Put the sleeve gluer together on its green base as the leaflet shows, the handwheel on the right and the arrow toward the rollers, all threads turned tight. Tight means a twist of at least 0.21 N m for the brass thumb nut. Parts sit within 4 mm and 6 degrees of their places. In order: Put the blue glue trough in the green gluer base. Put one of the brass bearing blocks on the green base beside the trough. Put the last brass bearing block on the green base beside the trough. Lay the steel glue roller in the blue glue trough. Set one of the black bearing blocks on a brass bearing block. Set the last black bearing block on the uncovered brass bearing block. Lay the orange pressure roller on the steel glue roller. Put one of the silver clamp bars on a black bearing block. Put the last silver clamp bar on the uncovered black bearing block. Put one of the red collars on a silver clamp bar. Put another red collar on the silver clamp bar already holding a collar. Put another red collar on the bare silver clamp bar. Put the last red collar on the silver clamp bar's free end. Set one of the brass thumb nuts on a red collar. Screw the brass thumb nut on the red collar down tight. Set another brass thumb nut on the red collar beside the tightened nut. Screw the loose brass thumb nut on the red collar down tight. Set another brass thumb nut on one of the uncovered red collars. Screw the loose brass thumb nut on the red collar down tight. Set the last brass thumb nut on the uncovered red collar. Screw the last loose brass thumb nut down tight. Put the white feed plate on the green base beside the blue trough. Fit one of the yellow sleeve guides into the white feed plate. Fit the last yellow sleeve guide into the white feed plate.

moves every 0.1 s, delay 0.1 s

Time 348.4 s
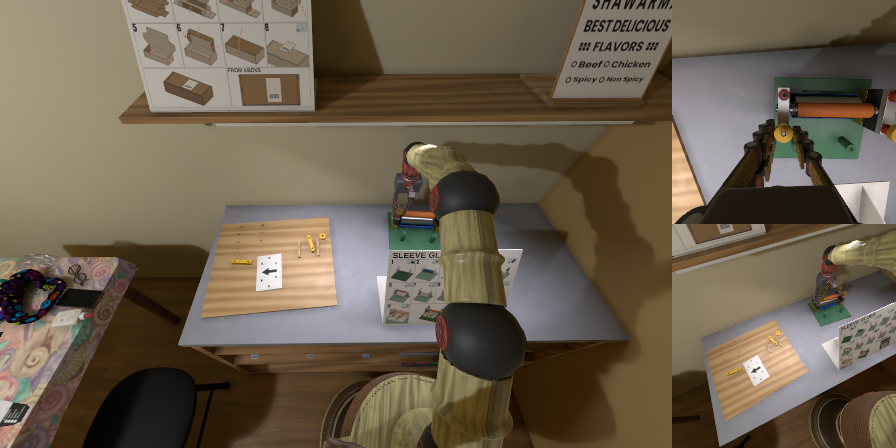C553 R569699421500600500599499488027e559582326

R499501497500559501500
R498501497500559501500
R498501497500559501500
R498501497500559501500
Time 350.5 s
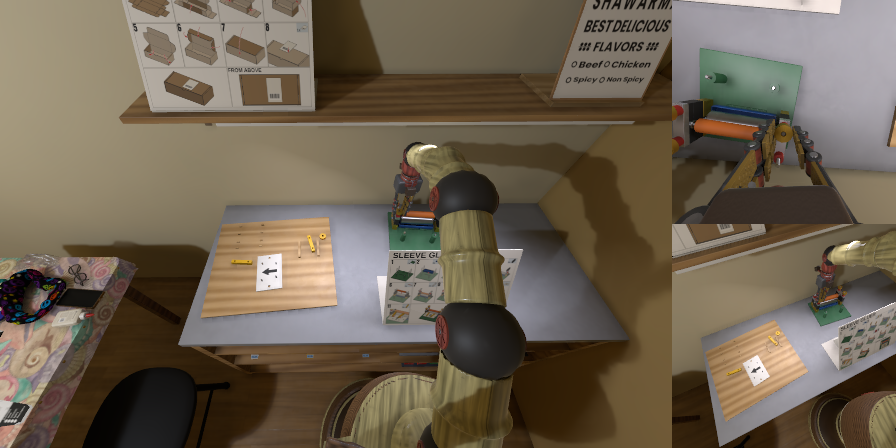C553 R569699421500600499401500487027e559583326

R500500498500500500500
hold
hold
R501498498500496500500
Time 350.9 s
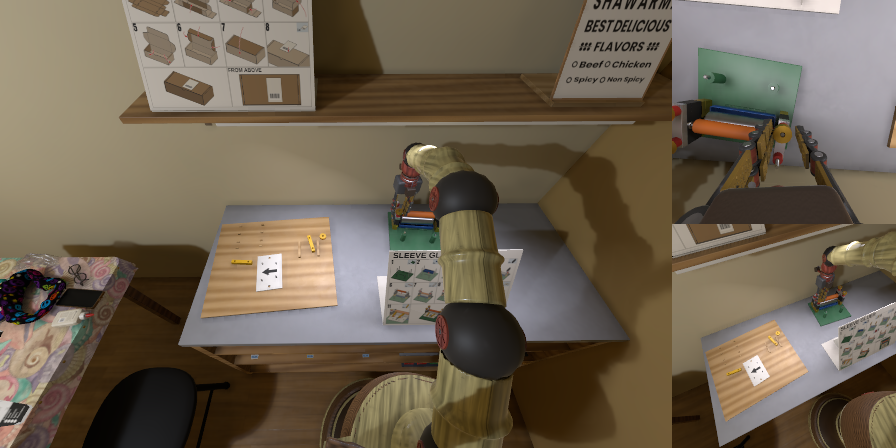C553 R569699421500600499401500487037e560583326

R501498498500477500500
R501498499500457500500
R501498499501445500500
R501498498500442500500
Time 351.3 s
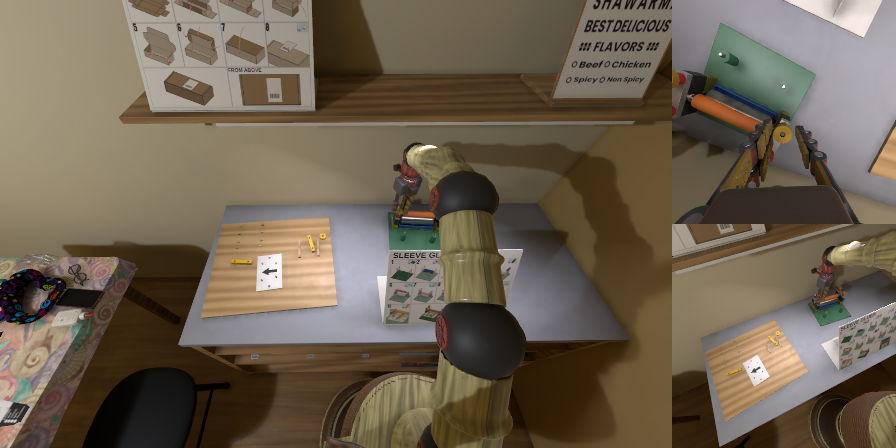C553 R569699421500600499413500450037e560583326

R501498498500441500500
R500498499500441500500
R500498499500442500500
R501498498500442500500
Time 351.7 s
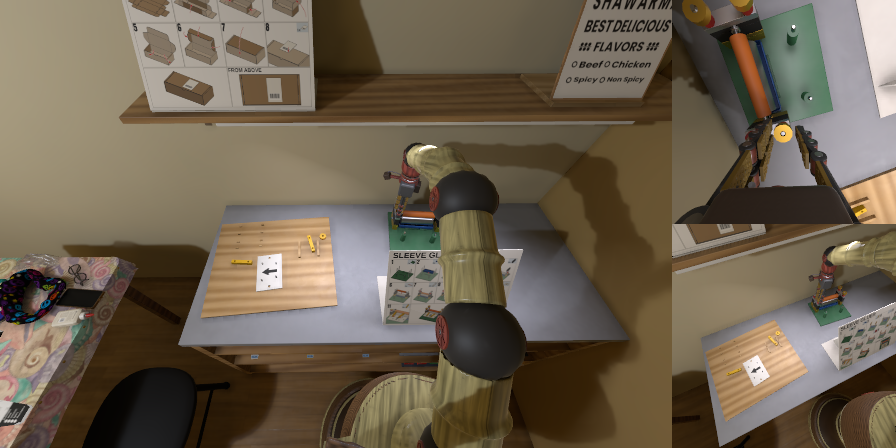C553 R569699421500600499478499402037e560583326

R501498498500442500500
R501498498500441500500
R501498499500441500500
R501498499500442500500
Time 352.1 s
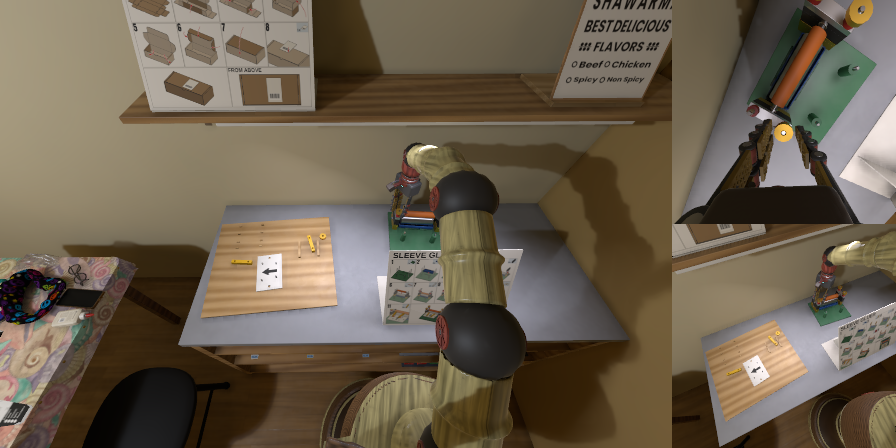C553 R569699421500600499557499418037e560582326

R501499499500442500500
R500498498500442500500
R500498498500441500500
R500498498501441500500
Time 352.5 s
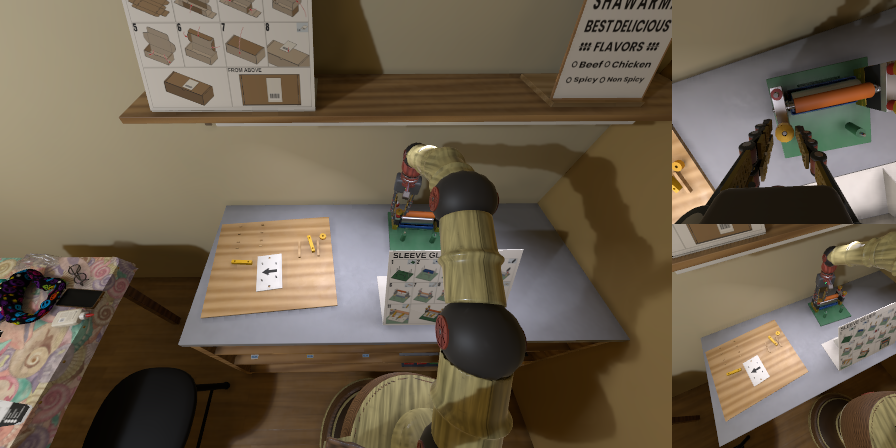C553 R569699421500600499599500485037e560583326

R501498499501442500500
R501498499500442500500
R501498499500442500500
R501499498500442500500
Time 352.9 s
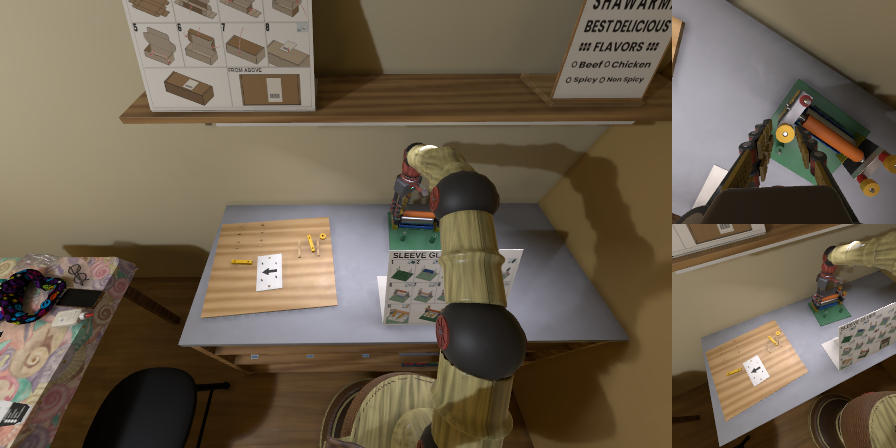C553 R569699421500600499578501563037e560583326

R501498498501442500500
R501498498501441500500
R501498499500441499500
R501498499500442499500
